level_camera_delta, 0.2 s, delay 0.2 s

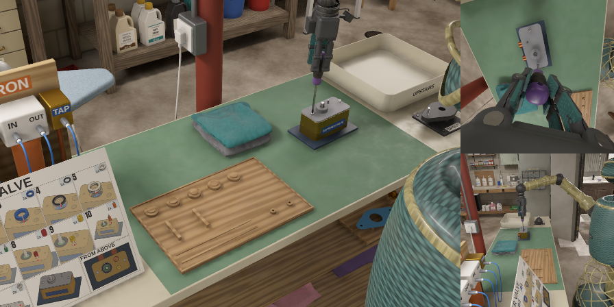R 266 781 1472, -2 100 2, 12 2 -99, 31. Base. Camera 1043, 2 60 80, 100 -3 0

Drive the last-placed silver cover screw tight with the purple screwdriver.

R500499501498475500491 B500500500
